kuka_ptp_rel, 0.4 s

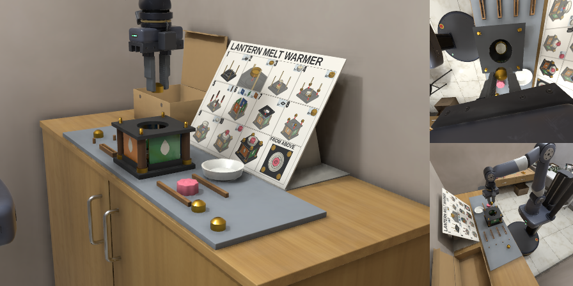R joints 8 22 82 0 76 -110, 484 -59 204, 0 0 -100, 98 21 0, 25. Torso joints 530. Base. Camera -37 -1075 414, 53 80 -29, 84 -55 1

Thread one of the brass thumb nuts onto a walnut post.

PTP_REL {A1 1.53, A2 4.06, A3 -4.64, A4 0.03, A5 1.08, A6 -26.20}
GRIP(13.7)
